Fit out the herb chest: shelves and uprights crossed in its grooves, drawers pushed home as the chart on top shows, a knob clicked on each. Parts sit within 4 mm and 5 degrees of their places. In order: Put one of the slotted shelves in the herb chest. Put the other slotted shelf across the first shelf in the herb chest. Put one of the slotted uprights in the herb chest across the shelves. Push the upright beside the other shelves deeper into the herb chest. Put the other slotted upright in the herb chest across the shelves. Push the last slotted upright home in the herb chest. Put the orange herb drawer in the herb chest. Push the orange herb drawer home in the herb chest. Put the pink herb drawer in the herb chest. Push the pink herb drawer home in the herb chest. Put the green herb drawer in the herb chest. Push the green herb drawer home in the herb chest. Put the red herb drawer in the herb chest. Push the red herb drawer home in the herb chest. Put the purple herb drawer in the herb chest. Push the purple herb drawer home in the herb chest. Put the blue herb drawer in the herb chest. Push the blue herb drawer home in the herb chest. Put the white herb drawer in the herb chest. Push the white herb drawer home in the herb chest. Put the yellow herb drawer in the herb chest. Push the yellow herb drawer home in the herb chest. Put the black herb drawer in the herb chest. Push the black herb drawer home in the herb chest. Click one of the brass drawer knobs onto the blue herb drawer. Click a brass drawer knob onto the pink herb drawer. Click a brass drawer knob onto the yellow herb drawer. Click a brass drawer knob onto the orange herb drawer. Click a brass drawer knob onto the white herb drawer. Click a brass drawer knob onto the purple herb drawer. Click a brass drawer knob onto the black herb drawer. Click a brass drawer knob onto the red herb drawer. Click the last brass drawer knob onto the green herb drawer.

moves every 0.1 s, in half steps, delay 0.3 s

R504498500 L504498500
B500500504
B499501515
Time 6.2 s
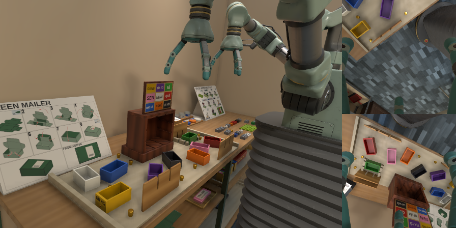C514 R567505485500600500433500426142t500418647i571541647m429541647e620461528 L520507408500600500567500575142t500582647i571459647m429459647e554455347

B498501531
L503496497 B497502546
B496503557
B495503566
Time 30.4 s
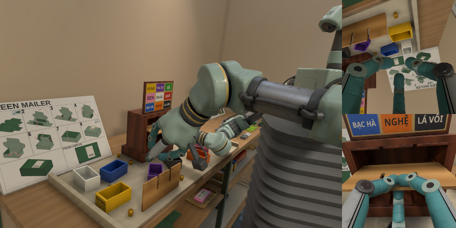C514 R507573474418498557546556569002t500492646i506501644m489505646e587575503 L498554364455578544453521414023t500520647i517490646m483490646e580513295

R474496525t502512493
Rt502512493
Rt502512493
Rt502512494
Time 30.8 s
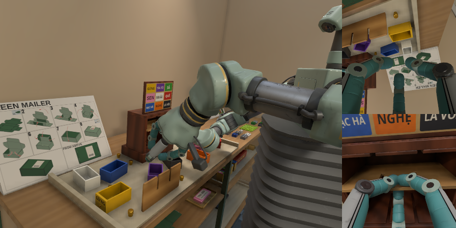C514 R497573481418498557546556569002t500492646i506501644m489505646e583569507 L498554364455578544453521414023t500520647i517490646m483490646e581513295

Rt502512494
Rt502512494
Rt502509495i488495492m515489490 L502498505497502503500
Rt501503499i496498498m505496498 L505506520487518510500
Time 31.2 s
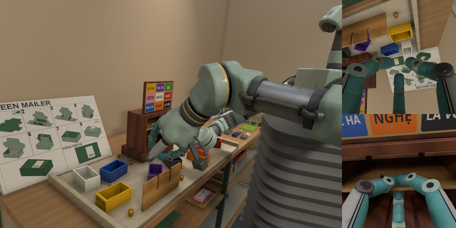C514 R496573482418499557546556569002t500492646i506501644m489505646e582568508 L498554364455578544453521414023t500520647i517490646m483490646e581513295

R503498501t500499500i501500500m499500500 L510514537475538518500
Rt500498500i502501500m498501500 L514524560459562525500
Rt500497500i503502500m498501500 L516532574445580529500
Rt500496500i503502500m497502500 L516534585438592528500
R506498499t500493500i505505501m496503500 L517536587433598522500e412490568
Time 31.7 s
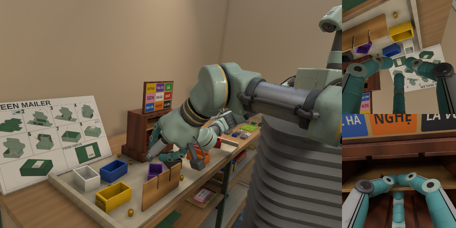C514 R496573482418499557546556569004t500491647i507501645m488506647e582568508 L498556366455578543445513418023t500520647i517490646m483490646e579513296

R524496489499498498500i504505502m499502500 L519534586432600511500e401482587
R545494482495494498500t500496500i504505502m499501500 L518532584433600502500e397474602
R563490493479480492500t500497500i504504501m499501500e529506555 L517532580436600489500
R574484517463464486500 L514530579439598482500
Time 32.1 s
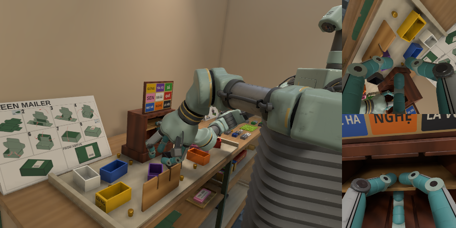C514 R496573482418499557546556569012t500486647i511503645m485508647e582568508 L501562379462585536412479457023t500520647i517490646m483490646e568513303

R581476547445448481500 L513528573447588476500
R585472562433440478500 L511526563457576473500
R581470571428444476500i501501500 L510530542472552477500
R573470570428450476500 L508534523484530485500
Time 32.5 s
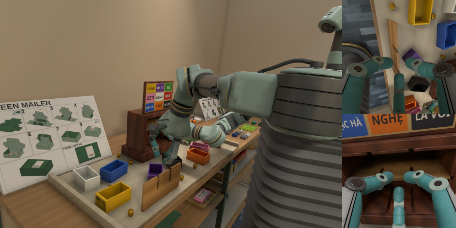C514 R504573481413507548542561567021t500481647i516509647m484509647e587570515 L504569392482597518405478523023t500520647i517490646m483490646e551508322

R565472571427460474500 L506534508493514494500
R559472583421468470500e651396625 L503522501
R555470593414476464500e656410596 L502510499500502500500
R548468597415490464500
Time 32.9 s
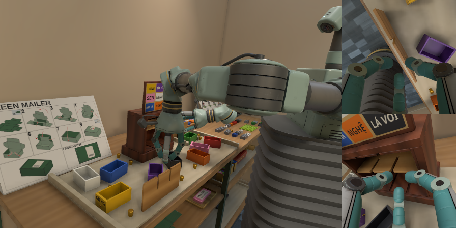C514 R517570491406532510532580551023t500480647i517510647m483510647e604555547 L506575401499600501418499557023t500520647i517490646m483490646e541508339

R540468594422500463500
R533470588428510462500
R530470590430520457500
R530472590430530453500
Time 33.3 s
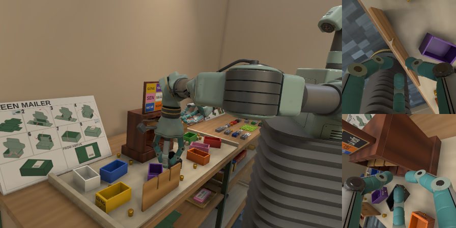C514 R527567504414546477544589515023t500480647i517510647m483510647e629539566 L506578401500600500420500560023t500520647i517490646m483490646e541510340

R531470593430542446500
R535472596429554440500
R538472595430568437500
R538472588436580437500
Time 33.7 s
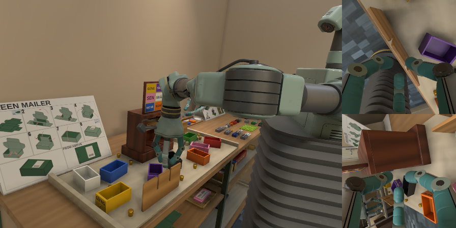C514 R532562520424553464563573475023t500480647i517510647m483510647e642526571 L506578401500600500420500560023t500520647i517490646m483490646e541510340

R537474582443586442500
R536476574452588447500
R531480563461580458500
R525484546471566469500
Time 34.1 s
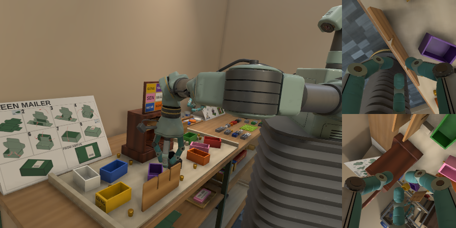C514 R538558537431564466563529428023t500480647i517510647m483510647e648520572 L506578401500600500420500560023t500520647i517490646m483490646e541510340

R516490530482544480500
R509494516491524489500
hold
hold
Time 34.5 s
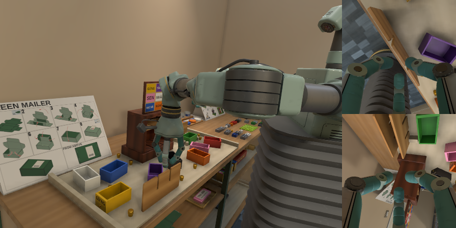C514 R544555549437575480525495403023t500480647i517510647m483510647e650517572 L506578401500600500420500560023t500520647i517490646m483490646e541510340

hold
hold
hold
R502496495
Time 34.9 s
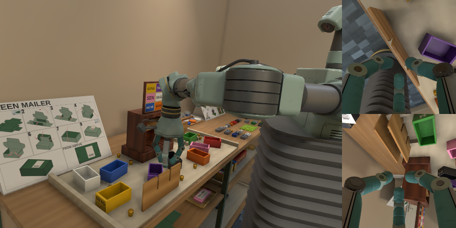C514 R545555551439578483514490402023t500480647i517510647m483510647e650516572 L506578401500600500420500560023t500520647i517490646m483490646e541510340

R501496493 L502496495
hold
hold
L501498497
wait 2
L501516497
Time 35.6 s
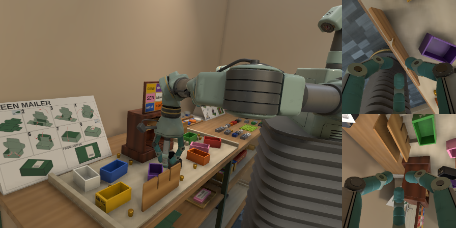C514 R545555551439578483514490402023t500480647i517510647m483510647e650516572 L506577401500600500420500560023t500520647i517490646m483490646e541510340

L501534497
L501546497
L501546497t500495500i497502500m503502500
L501540497i496502500m504502500
L501532497t500494500i496502500m504502500
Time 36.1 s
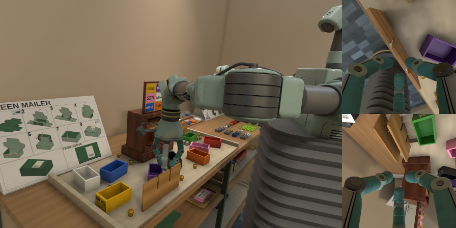C514 R545555551439578483514490402023t500480647i517510647m483510647e650516572 L506581401500600500420500560023t500520647i517490646m483490646e541511340

L502520499t500494500i496502500m504502500
Lt500495500i496502500m504502500
Lt500499500i496502500m504502500
Li496503500m499500500
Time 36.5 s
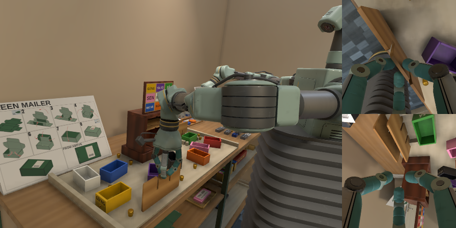C514 R545555551439578483514490402023t500480647i517510647m483510647e650516572 L505588401500600500420500560014t500514647i513492646m487492646e540516340

Li495504500
Li495504499
Li494504499m499500500
Lt500493496i493505495m507504496
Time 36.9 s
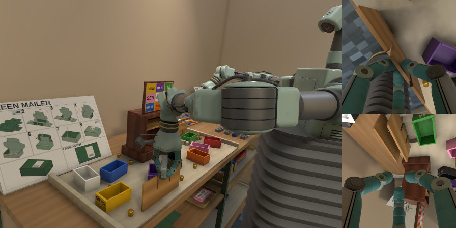C514 R545555551439578483514490402023t500480647i517510647m483510647e650516572 L505589401500600500420500560010t500513647i510494647m489493647e540517340

Lt500487493i487509490m514508492
Lt500483491i483512486m519511488
Li485512488
Lm514509491e496486506
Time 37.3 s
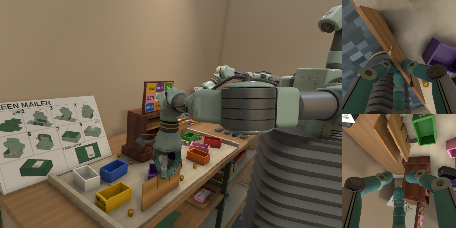C514 R545555551439578483514490402023t500480647i517510647m483510647e650516572 L505589401500600500420500560005t500513647i505495646m490494645e540517340

Le496476511
L502494499
R501496497 L502476499
L504456498
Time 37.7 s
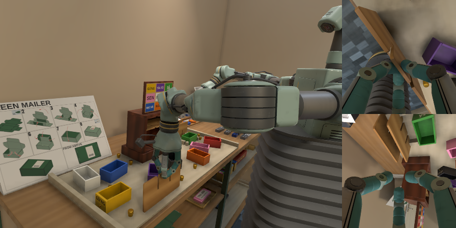C514 R545555551439578483514490402023t500480647i517510647m483510647e650516572 L505589401500600500420500560002t500512646i504495645m493495644e540517340

L504434498503500501500
L506420504510502502500
L511418524527508507500
L516424545550514513500
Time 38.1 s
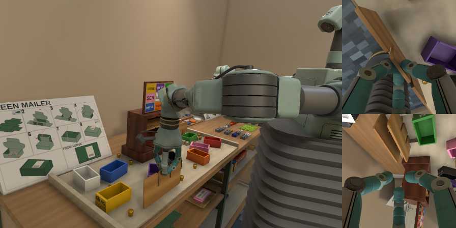C514 R545555551439578483514490402023t500480647i517510647m483510647e650516572 L506585401500600500420500560002t500512646i504495645m493495644e540512341

L524436568568518520500
L528450582580520527500
L529474594585516536500i486512489e542584433
L530500601583512543500
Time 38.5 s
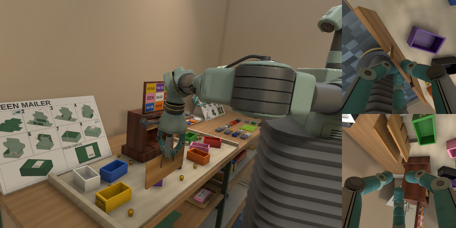C514 R545555551439578483514490402023t500480647i517510647m483510647e650516572 L507572407495598518423485562002t500512646i504495645m493495644e543508335

L529522594570504547500
L530532585556498545500e529624491
L528538577548494542500e527628507
L529542573540490541500e533646525
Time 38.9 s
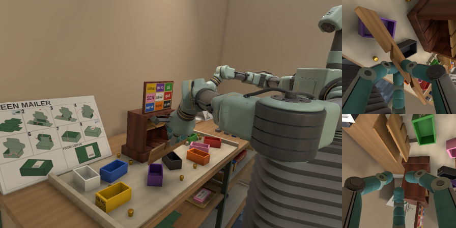C514 R545555550439578483514490402023t500480647i517510647m483510647e650516572 L511568424480576562437442551002t500512646i504495646m493495644e550521323

L527544569534486542500e542660540
L525544565531482543500
L523542564529478544500
L523542564526472548500t500484491i487513489
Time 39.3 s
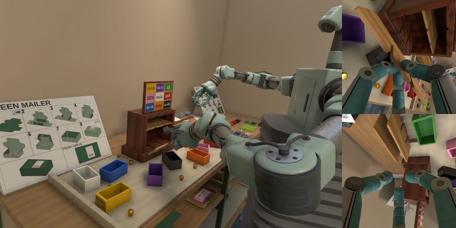C514 R545555551439578483514490402023t500480647i517510647m483510647e650516572 L515574438462550578453417530002t500512646i504495646m493495644e554542323

L522540567522466549500
L523538564520464548500
L520532559518464545500
L518528553517466543500
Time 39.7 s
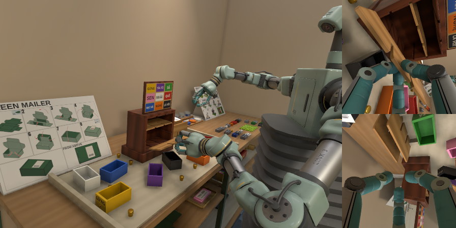C514 R545555551439578483514490402023t500480647i517510647m483510647e650516572 L518581450442525578474404511002t500512646i504495646m493495644e566571334

L506522548511472534500t500484492i485511488
L492518541506480524500
L486508528504488514500
Le506506532
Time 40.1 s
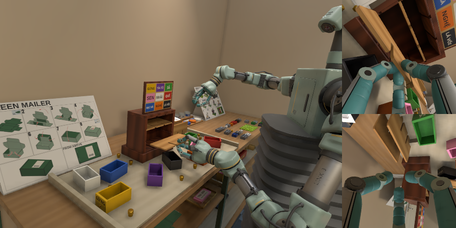C514 R545555551439578483514490402023t500480647i517510647m483510647e650516572 L520586460424500565498400497002t500512646i504495646m493495644e589597355

L497498503
hold
hold
hold
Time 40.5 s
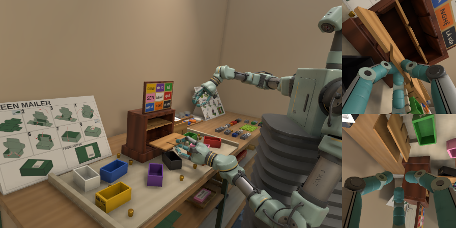C514 R544555551439578483514490402023t500480647i517510647m483510647e650516572 L519588465420492559506400495002t500511647i504495646m493495644e599602368

L499496498
L496496500499500503500
L492496501497502503500
L491494504
L491496504
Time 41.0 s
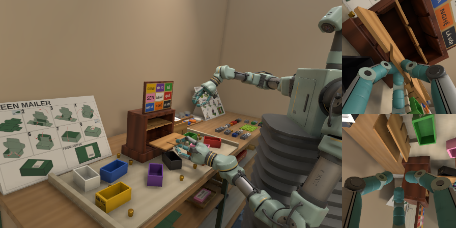C514 R545555551439578483514490402023t500480647i517510647m483510647e650516572 L519588465420492559506400495002t500511647i504495646m493495644e598602368

L491496504
L491496504
L492496506
L492496506
